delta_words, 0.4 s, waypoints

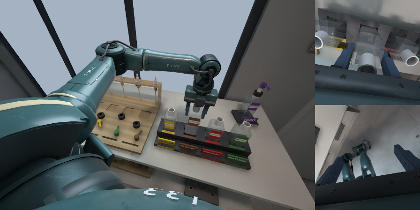R 468 184 -69, 0 100 0, 51 0 -86, 110. L 159 364 370, 0 100 0, 96 0 -28, 55. Base. Head 39 40. Camera 1335, 0 65 76, 100 0 0

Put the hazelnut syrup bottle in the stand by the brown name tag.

R right 0 L down 42 close 10
